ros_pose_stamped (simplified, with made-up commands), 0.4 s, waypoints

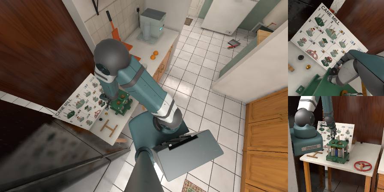R 395 327 186, 0 0 -100, 74 67 0, 17, tips 17 25 125, 15 70 125, 7 43 74. Base. Camera -2 152 929, 41 -15 -90, -35 -94 0
pose: {position: {x: 0.3947, y: 0.3267, z: 0.1859}, orientation: {x: -0.403, y: -0.915, z: 0.000, w: 0.000}}
gripper: {position: 0.0172}
thumb: {thumb_x: 0.0171, thumb_y: 0.0246, thumb_z: 0.1247}
index: {index_x: 0.0148, index_y: 0.0702, index_z: 0.1252}
middle: {middle_x: 0.0066, middle_y: 0.0434, middle_z: 0.0740}
base: {forward: 0.0000, left: 0.0000, turn_left: 0.000}

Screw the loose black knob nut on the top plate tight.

pose: {position: {x: 0.3950, y: 0.3265, z: 0.1859}, orientation: {x: -0.404, y: -0.915, z: 0.001, w: 0.000}}
gripper: {position: 0.0066}
thumb: {thumb_x: -0.0028, thumb_y: 0.0325, thumb_z: 0.1244}
index: {index_x: 0.0325, index_y: 0.0619, index_z: 0.1249}
middle: {middle_x: 0.0066, middle_y: 0.0433, middle_z: 0.0737}
base: {forward: -0.0001, left: 0.0000, turn_left: 0.000}
